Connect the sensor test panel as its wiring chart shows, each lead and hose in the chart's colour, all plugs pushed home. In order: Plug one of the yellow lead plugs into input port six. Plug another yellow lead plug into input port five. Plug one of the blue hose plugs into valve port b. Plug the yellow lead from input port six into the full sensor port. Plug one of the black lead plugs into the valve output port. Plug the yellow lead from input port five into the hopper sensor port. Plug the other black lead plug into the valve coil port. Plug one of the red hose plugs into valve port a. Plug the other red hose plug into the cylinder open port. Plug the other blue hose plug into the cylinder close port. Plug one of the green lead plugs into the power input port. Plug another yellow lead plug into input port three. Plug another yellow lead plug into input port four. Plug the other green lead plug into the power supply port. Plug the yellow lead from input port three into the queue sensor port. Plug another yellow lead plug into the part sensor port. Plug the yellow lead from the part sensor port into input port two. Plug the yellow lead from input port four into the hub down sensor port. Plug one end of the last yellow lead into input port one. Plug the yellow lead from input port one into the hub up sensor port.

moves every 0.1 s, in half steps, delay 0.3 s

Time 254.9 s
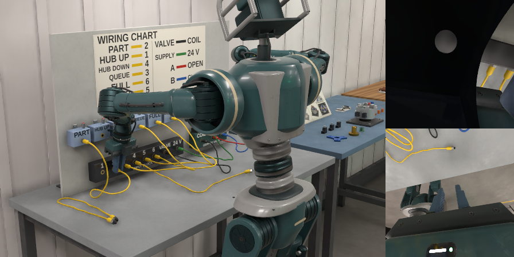C514 R557605741519597483567500574028e620561755 L429655712483597516566500575023e441574634

R498518502504520502500 L514474488
R495536505509540507500 L527446475498500498504
R493554509515560512500 L539416460495500493500
R491568511521576513500 L548396449491502489500
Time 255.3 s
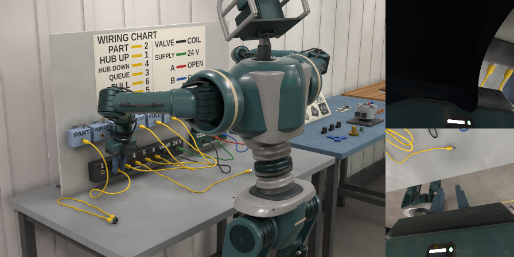C514 R557606741517597483572500570028e621562755 L431653711483597515566500575023e440572633

R490576513523584509500 L547382441486502484500e489428456
R492576515525586507500 L544382435482500482500e493434455
R494576517526586503500 L536394418482500480500e493448443
R496576516526586499500 L528412397482502480500
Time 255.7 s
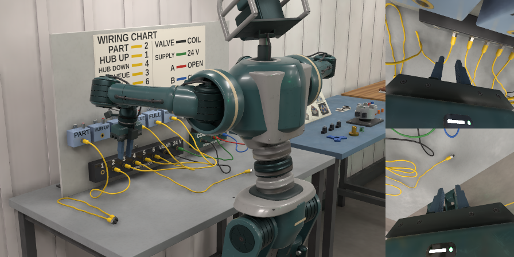C514 R555619743504600491597499525028e627565752 L440633701489599510567500574027e437560623

R498576514527586495500 L519434377484502482500
R501580512525584491500e449514526 L514452367486500484500
R501588512522582488500e436520529 L508466362486500486500
R503594508518574488500e428526526 L505474358488502486500
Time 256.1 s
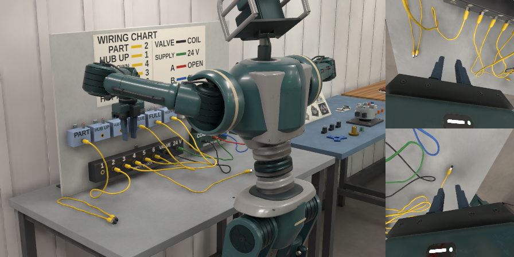C514 R554636747504600509593499464028e624568753 L446614681502600499567500574027e435551607

R504584502511552491500 L501482357488502486500
R502562500507528495500 L501486359487500488500
R502536500504512497500 L501486361489500489500
R500512500502504500500 L502486369489500489500
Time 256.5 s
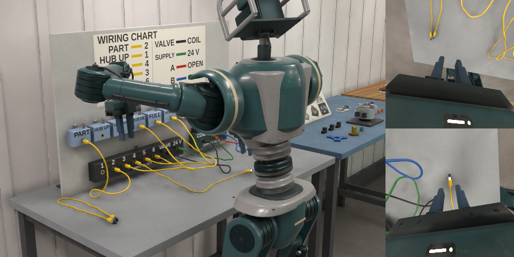C514 R554654749519597515564499423028e611573759 L446608652511599491568499574027e436552582

L500490395491500491500
L501492424493500493500
L501496460
hold
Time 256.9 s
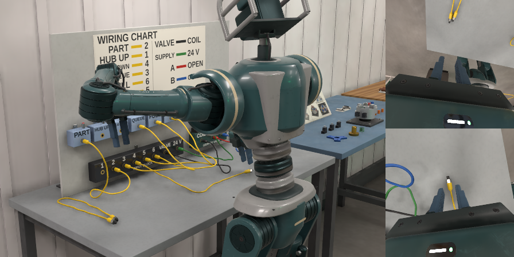C514 R554659749521597516559500419028e608575759 L446605626518597485567499574027e444559560

L498500498
hold
R500502500
R502518502500502500500
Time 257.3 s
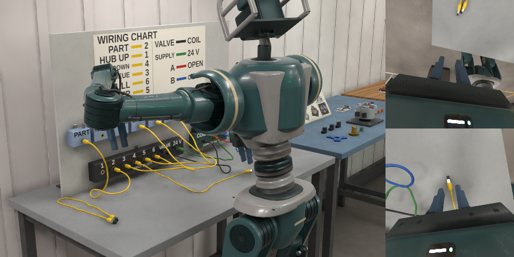C514 R554659749521597516559500419028e608575759 L446605621519597483567500574027e447561556

R502536504500504500500
R502544504
R500542502
R500534500
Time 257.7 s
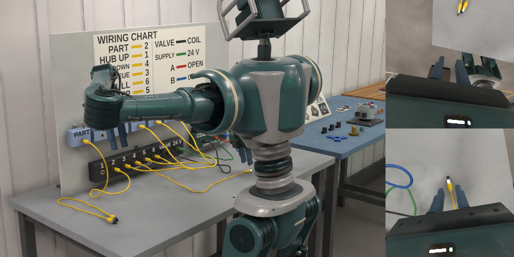C514 R555662749521597515558500419028e607577759 L446605620519597483567500574027e447561556

R500526498
R498514500
hold
hold
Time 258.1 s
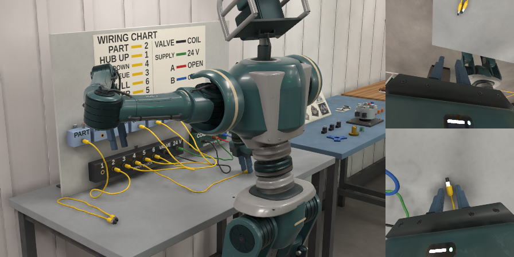C514 R555670750521597515558500418028e605580759 L446605621519597483567500574027e447561556

R500502500498500500472
hold
hold
hold
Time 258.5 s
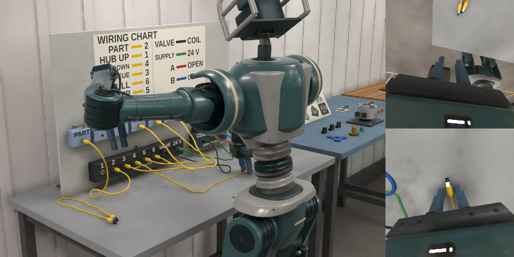C514 R554670750521597515558500418022e605580759 L446605620519597483567500574027e447561556

hold
hold
R500474498
R497442494500496500500
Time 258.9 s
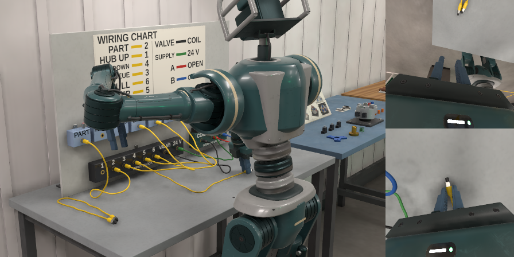C514 R554670750521597515558500418012e605580759 L446605620519597483567500574027e447561556

R482410482500486500500
R468396462500476500500e485466506
R452394446500468498500e458464513
R443400435500460498500
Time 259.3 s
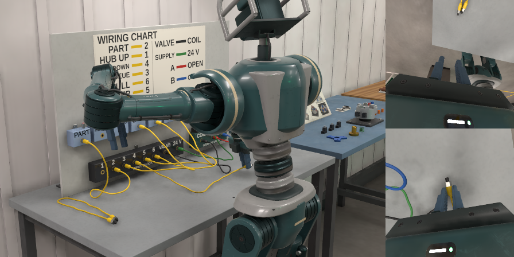C514 R553659748520597516561500421012e607576759 L446605621519597483567500574027e447561556

R440404430500456500500
R440406428500456500500
R434408428500454500500
R426416429500452498500
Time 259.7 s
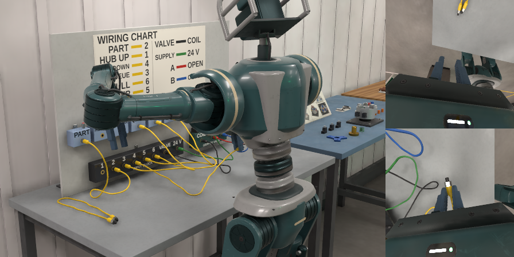C514 R542638735515597521580500440012e596570762 L446605621519597483567500574027e447561556

R416426427498448498500e383452482
R408432427498446500500
R404440430500446502500 L500500500
R400444430500444502500
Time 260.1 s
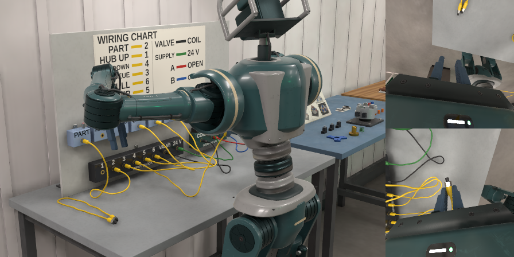C514 R527620721508596525596500472012e573561761 L446605621519597483567500574027e447561556

R398444429498442500500
R397446431498442500500
R390456443500444502500
R380470457500446502500
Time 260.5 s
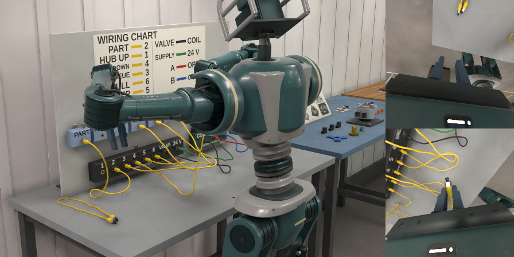C514 R506608706498597526599499512012e551554752 L446605621519597483567500574027e447561556

R377496487500452502500
R375520517500460502500
R378540540500466504500
R381546548500470504500
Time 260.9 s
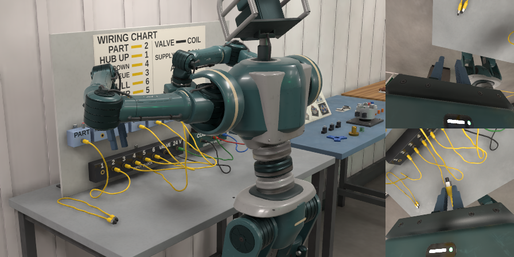C514 R481601697489597523587499549012e536552741 L446605620519597483567500574027e447561556

R393548550502476504500
R405546549502480502500
R420544549502484502500
R436540549502490502500
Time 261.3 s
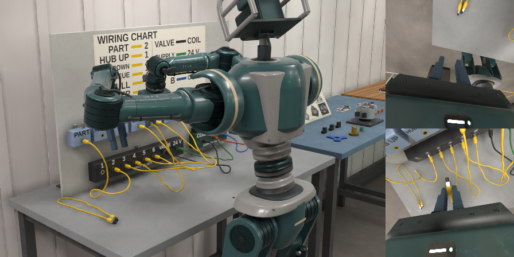C514 R457609706483597519574500567012e529558735 L446605621519597483567500574027e447561556

R450538544502494502500
R463532538
R479518524
R493508511
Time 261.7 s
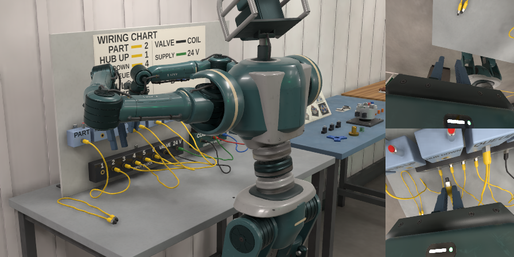C514 R443618715481597518568500574012e524564729 L446605621519597483567500574027e447561556

hold
hold
R502500502500500500500
hold
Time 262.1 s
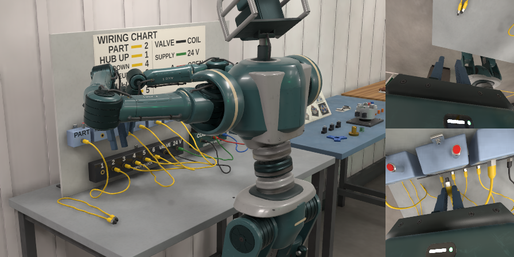C514 R440620718481596518568500574012e523565727 L446605621519597483567500574027e447561556

hold
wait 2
R495498507500502500500
R490498515500504500500
R490498515500504500500
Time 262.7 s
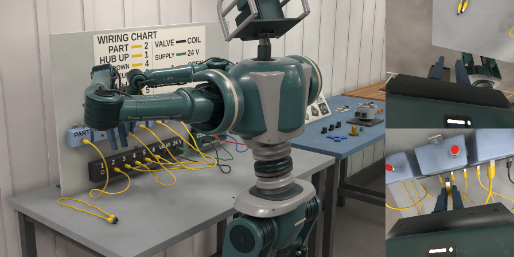C514 R440620718481596518568500574012e523565727 L446605621519597483567500574027e447561556

R491500511
R491500507
R493500507
hold
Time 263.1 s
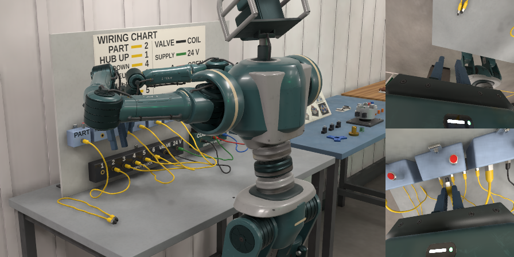C514 R439620721481596518569500572012e522565726 L446605621519597483567500574027e447561556

R495500505
hold
hold
R493500507
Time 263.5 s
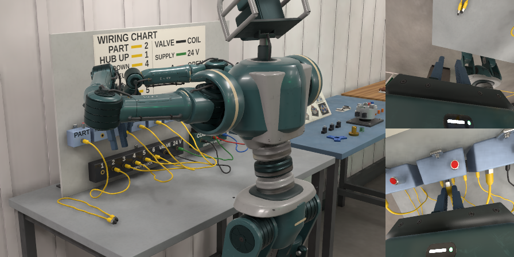C514 R438620721481597518569500572012e521565725 L446605620519597483567500574027e447561556

R491500511
R486500514
R484500514
R486500514
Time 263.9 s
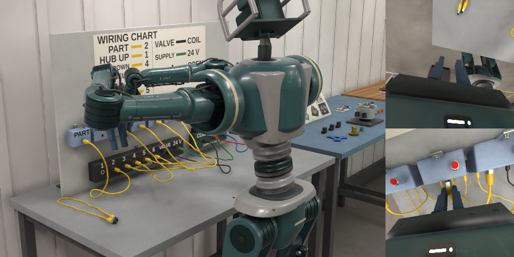C514 R438620721482597518569500572012e521566724 L447605620519597483567500574027e447561556

hold
R498500504
R504500498
R504500497
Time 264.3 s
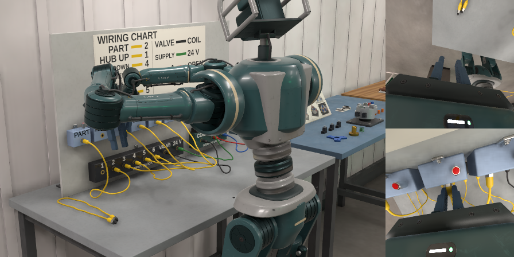C514 R437620722482597518569499572012e520566723 L447605620519597483567500574027e447561556

R504500497
hold
hold
R504500497500500500511
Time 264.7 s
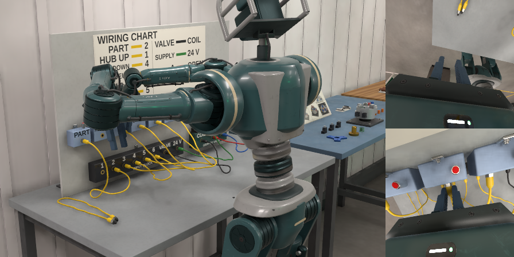C514 R437620722481596519569500572012e521565725 L446605621519597483567500574027e447561556

hold
hold
hold
R502496498498500498500 L498504502500498500500
R516478488497500496500 L493526511502484504500
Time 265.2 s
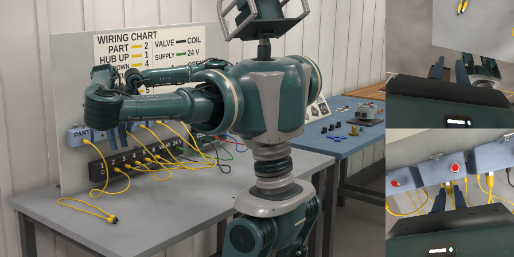C514 R438620722480596519569500572023e521565725 L446605621519597483567500574027e447561556

R537458478493500493504 L483550522505466507500
R573450483489500489500 L476568531507444513500
R603450494488500486500 L474576535506426517500
R626466511486500484500 L476570531506416519500e504504497
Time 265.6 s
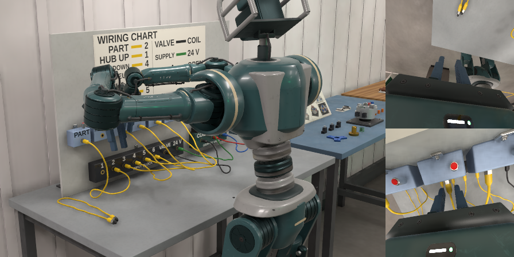C514 R440617720482597517569500572025e523563727 L445608622519597485561500579027e447562556

R632484524488500486500 L477556525504416521500
R635494530488500486500 L477546521501414522500
R635496532488500486500 L482542518497416522500
R635496534488500486500 L484536512496416520500
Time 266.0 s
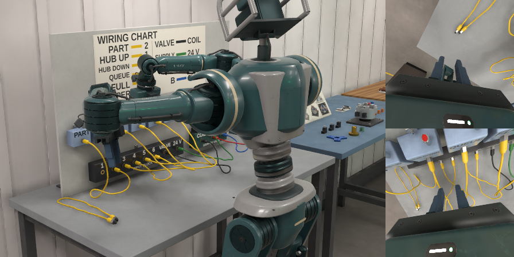C514 R465608720491599508569500573027e538559744 L439624629510599499505501600027e446563556

R633496532490500487500 L487532510492416519500
R635498532490498485500 L487528509488414517500
R635496534488498484500 L487526507486414516500e474492545
R633496534488500486500e620502524 L490524503484416514500e476494551
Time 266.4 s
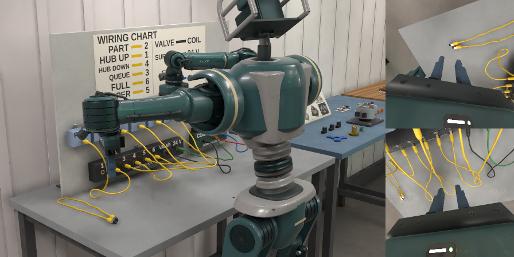C514 R489607726498600501569501573027e560560757 L436631632498600498453500588027e444564560

R635494534490500487500 L494522503483416510500e475494555
R635494532490500487500 L496524503481414506500
R633496532488500486500 L498524504481414506500
R623496531490500487500 L500524504480416502500
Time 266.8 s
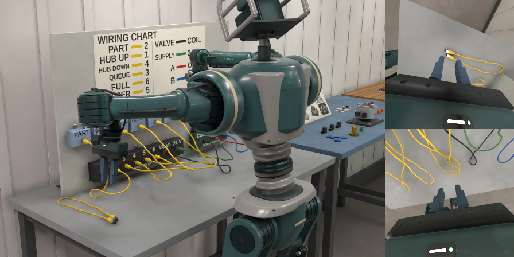C514 R517606732507600493568500573027e586561762 L434637633493598484411501545027e438563571

R612496527491498489500 L500526504480416498500
R592496521493498491500 L501528506480416496500
R573496517493500491500 L501532508481418494500e492516535
R543498511 L503544508485422490500e494522530
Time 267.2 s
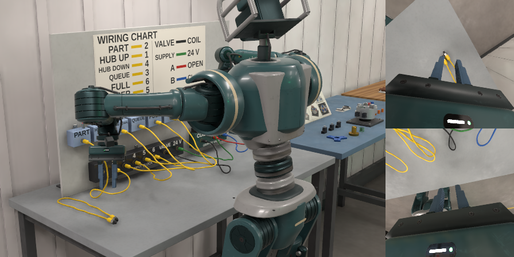C514 R544605738514598486568500573027e610564759 L433642634505595469401501484027e435565582

L501556508487430490500e495528528
Re500500500 L501560506493458493500
R500500500 L500554502498484498500
L500530500
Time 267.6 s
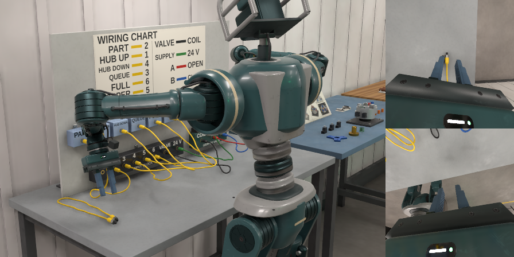C514 R557605741519597482568500574027e619565756 L434650636530590467426500432027e434569589

L500514498
hold
hold
hold
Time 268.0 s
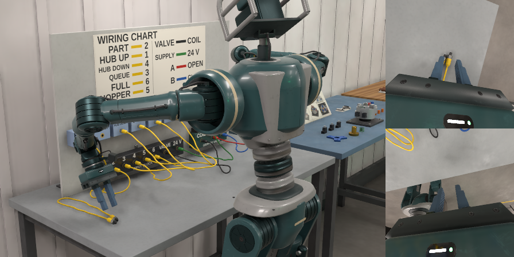C514 R557605741519597483568500574027e619564756 L434659636536588470436500423027e433572591

L489506511500504500482
L477516521500508500500
L470520529500510500500
L473522527500510500500
L484530516
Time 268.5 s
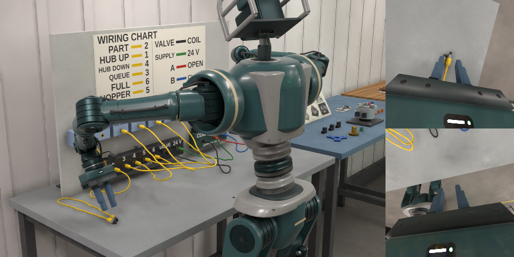C514 R557605741519597483568500574027e619564756 L432660638536588469434500425018e433573595

L493536505
L498532500
L498520498502500502527
L500510500
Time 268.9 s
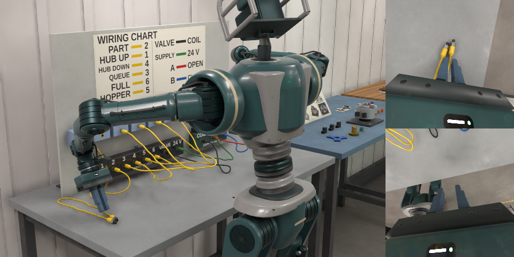C514 R557605741519597483568500574027e619564756 L428666642534588467431500428009e433578602

L500502500500500500500
hold
hold
hold
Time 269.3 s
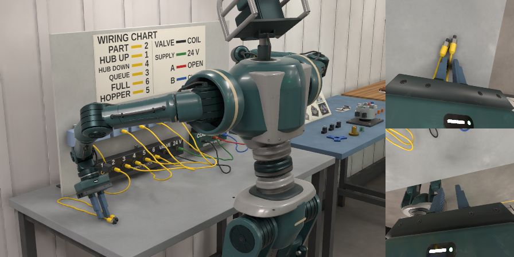C514 R557605741519597483568500574027e619564756 L427669642533589468430500428023e434579602

L502500498500500500490
L509500493
L516500486
L518500482
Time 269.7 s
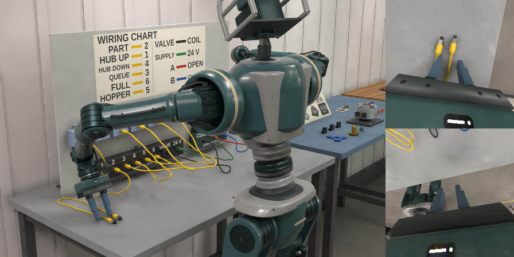C514 R557605741519597482568500574027e619564756 L428669642534588468430500428036e434579602

L519500480
L518500482
L518500482
L511500489
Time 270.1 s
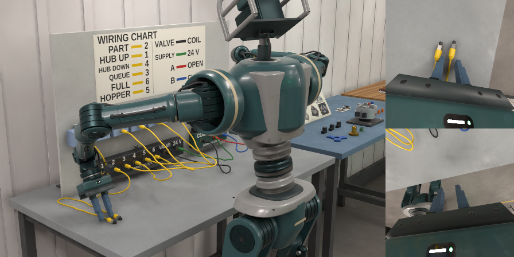C514 R557605741519597482568500574027e619564756 L431669639534588467430500428026e433578598

hold
L502500500
hold
hold
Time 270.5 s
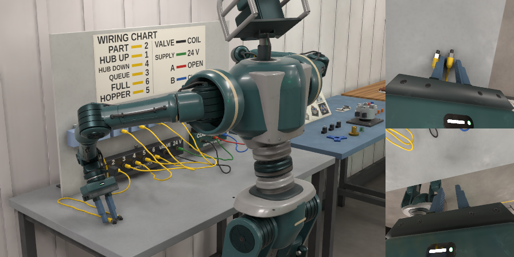C514 R557605741519597482568500574027e619564756 L434669636534588468430500428026e434578595

hold
L502504498
L504506497500498500474
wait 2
L502502498
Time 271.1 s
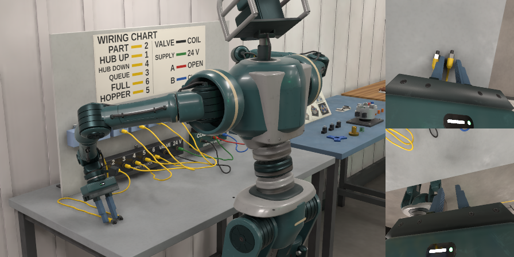C514 R557605741519597482568500574027e619564756 L434670636534588468431500428025e434578595

hold
hold
hold
L500472500500504500500
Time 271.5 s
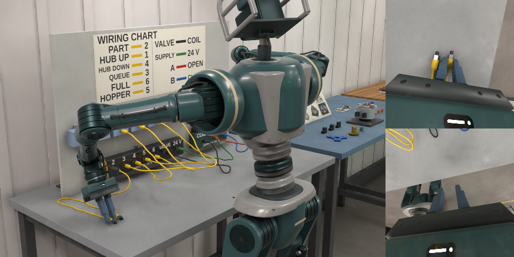C514 R557605741519597482568500574027e619564756 L434670636534588468431500428013e434578595

L502440500500512500500
L508416501500540500500
L516414500500570500500
L518428502500586500500
L517446508500588500500
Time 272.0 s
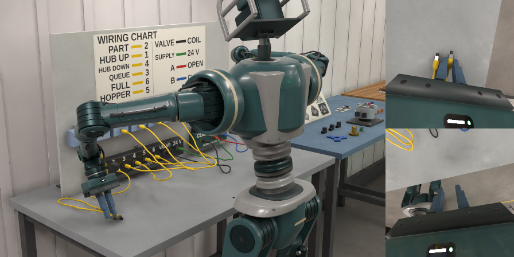C514 R557605741519597482568500574027e619564756 L435662635532588466426500432012e433573592

L518460516498590500500
L517468524498590500500e498472534
L518474532500590500500e499472538
L520478539500588500500
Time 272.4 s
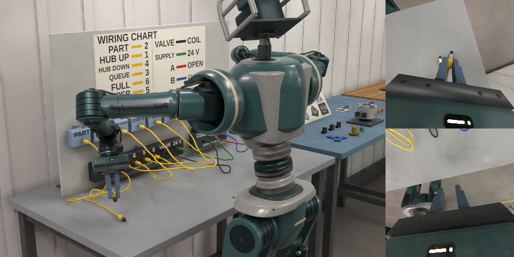C514 R557605741519597482568500574027e619564756 L438648637505589454401500488012e433566595

L521480543500588500500
L521482547500590498500
L520484553500590498500
L517486556500590500500e505480529
